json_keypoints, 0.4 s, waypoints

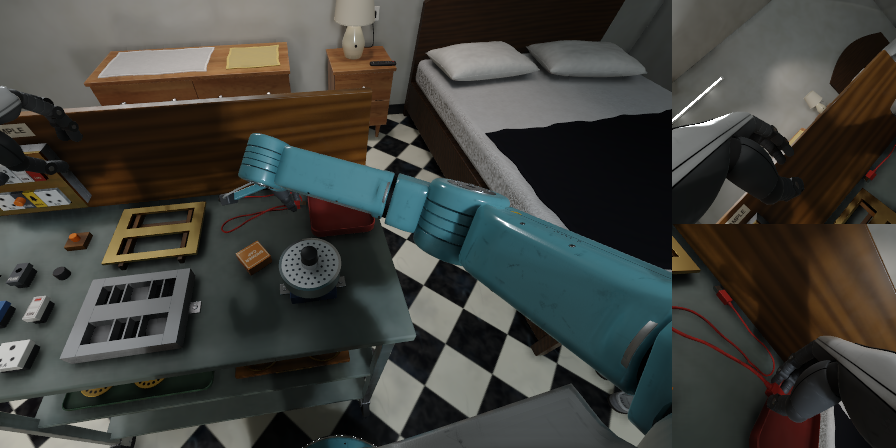R 601 -46 78, -2 -19 -98, 99 -12 1, 11, tips 15 33 124, 24 59 125, 7 59 126. L 554 254 307, 47 -17 -87, -82 29 -50, 29, tips 15 -25 124, 24 -69 125, 6 -69 125. Base. Camera 127 -20 555, 62 -16 -77, -26 -97 0
{"right": {"points": [603.6, -23.3, 195.8, 586.2, -44.6, 78.0, 616.6, -48.3, 78.2], "thumb": [15.4, 33.3, 124.0], "index": [23.8, 58.9, 125.5], "middle": [6.6, 58.8, 125.5]}, "left": {"points": [497.8, 274.4, 410.8, 533.8, 261.3, 294.5, 574.1, 246.7, 319.1], "thumb": [14.8, -24.6, 124.2], "index": [23.9, -69.2, 125.3], "middle": [6.5, -69.0, 125.2]}, "base": [0.0, 0.0, 0.000]}

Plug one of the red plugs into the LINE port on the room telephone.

{"right": {"points": [542.4, -89.1, 315.7, 527.9, -118.1, 199.7, 547.8, -120.9, 199.7], "thumb": [17.4, 54.3, 116.3], "index": [21.7, 49.1, 122.3], "middle": [5.2, 49.2, 120.6]}, "left": {"points": [497.9, 274.5, 410.6, 533.8, 261.5, 294.1, 574.3, 246.9, 318.9], "thumb": [14.8, -24.7, 124.3], "index": [23.9, -69.7, 125.1], "middle": [6.4, -69.1, 125.1]}, "base": [0.0, -0.2, 0.000]}
